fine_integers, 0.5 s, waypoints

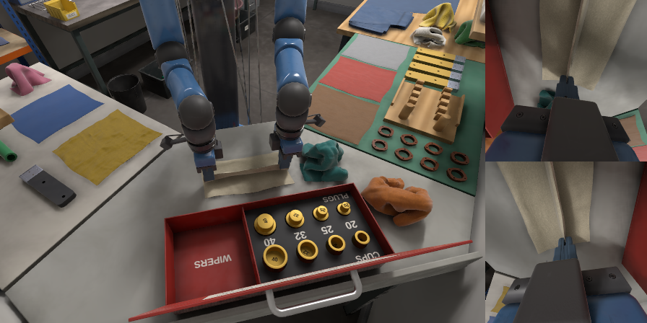R 522 -204 39, 2 0 -100, 99 -14 2, 2. L 554 13 40, 1 0 -100, -99 14 -1, 2. Base. Camera 969 -246 625, -61 19 -77, 33 95 -2
52198,-20366,3864,23644,20531,259,224,55416,1278,3966,-20553,23619,-128,225,0,0,0

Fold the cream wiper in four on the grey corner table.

53055,-20475,2538,23743,20616,25,55,56317,1158,2551,-20619,23680,75,0,3,4,-1
